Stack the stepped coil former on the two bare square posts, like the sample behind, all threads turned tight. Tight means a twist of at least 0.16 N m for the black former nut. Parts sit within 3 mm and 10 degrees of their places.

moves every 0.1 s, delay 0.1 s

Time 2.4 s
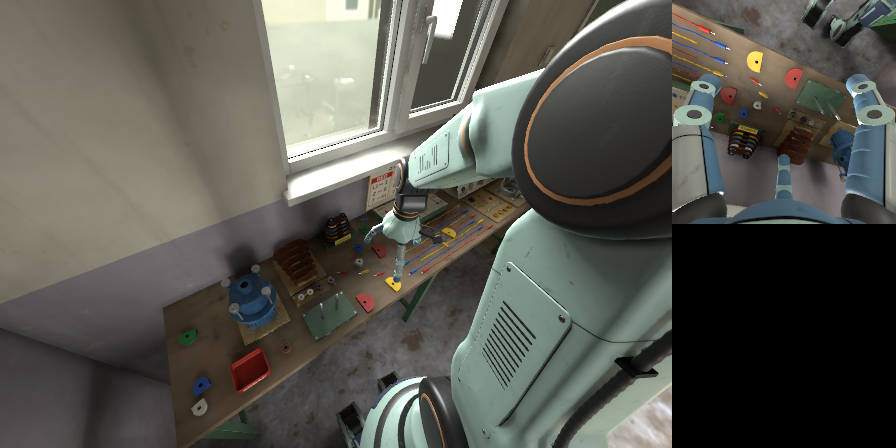C546 R541627346500600499410500456142t500418647i571541647m429541647e542510277 E474546

hold
B500499501
B500496503
B500492505
B501487508
B501483511
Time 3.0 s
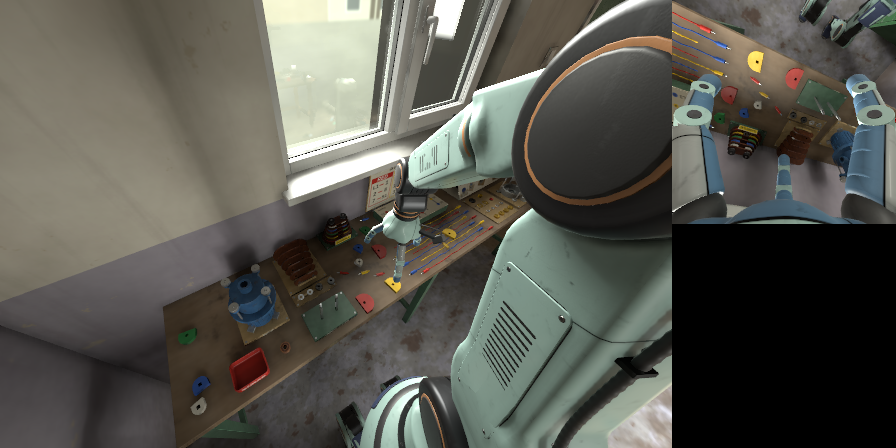C546 R541627346500600499410500456142t500418647i571541647m429541647e542510278 E474546

B501479513
B501476515
B501473518
B501470520
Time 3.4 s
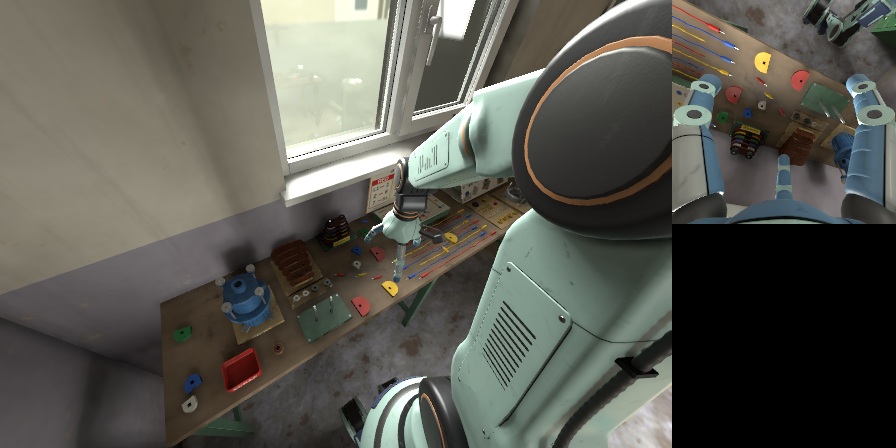C546 R541627346500600499410500456142t500418647i571541647m429541647e542510277 E474546

B501468521
B502466522
B502465523
B502464524
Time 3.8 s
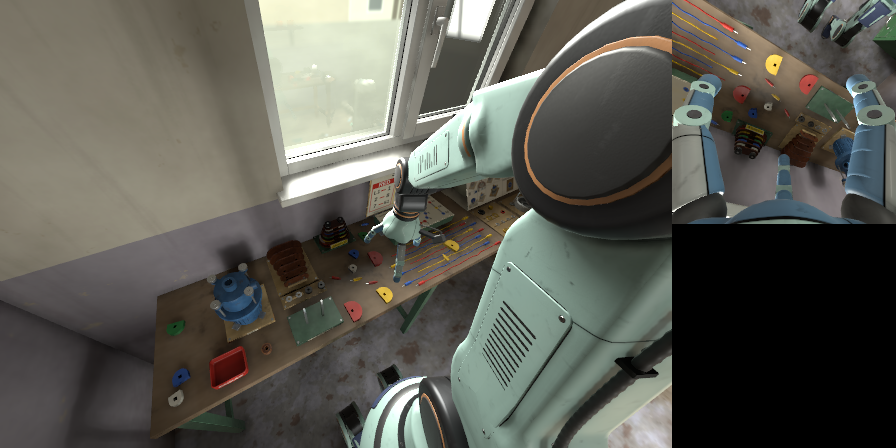C546 R541627346500600499410500456142t500418647i571541647m429541647e542510278 E474546

B502463525
B502462525
B502463524
B502463524
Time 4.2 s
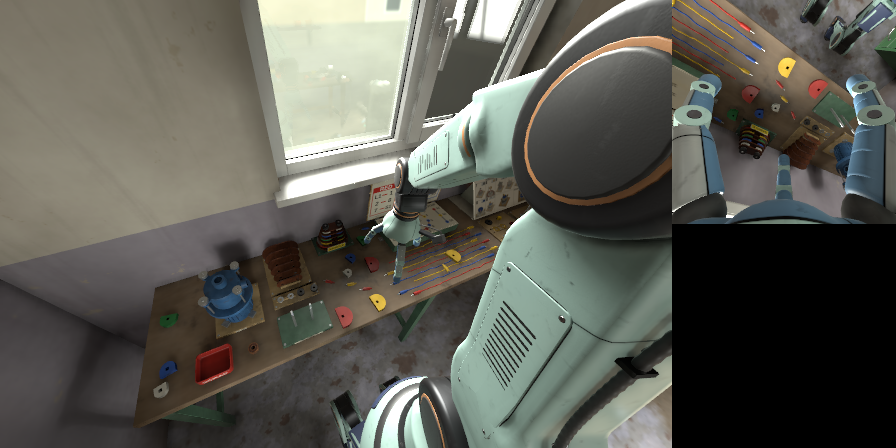C546 R541627346500600499410500456142t500418647i571541647m429541647e542510277 E474546

B502465523
B502466522
B501468521
B501471519
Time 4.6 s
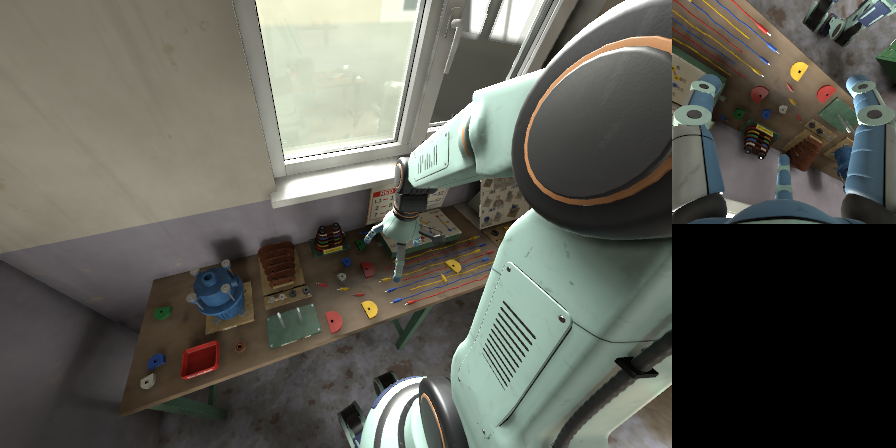C546 R541627346500600499410500456142t500418647i571541647m429541647e542510277 E474546

B501475517
B501477515
B501481513
B501485510
